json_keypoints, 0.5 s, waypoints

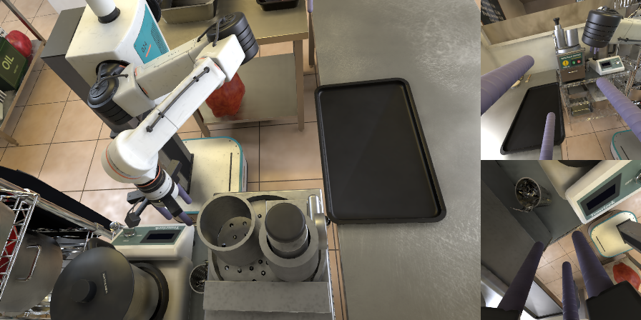R 272 -538 232, 8 -13 -99, -98 -20 -5, 55. L 601 74 359, -7 -100 -7, -100 6 3, 116. Camera 567 -784 940, -18 47 -86, 98 3 -19
{"right": {"points": [262.5, -521.5, 350.1, 308.7, -530.0, 233.5, 235.1, -545.1, 229.7]}, "left": {"points": [609.2, 193.6, 367.4, 533.5, 78.5, 360.7, 669.1, 69.8, 357.2]}}

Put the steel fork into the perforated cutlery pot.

{"done": true}
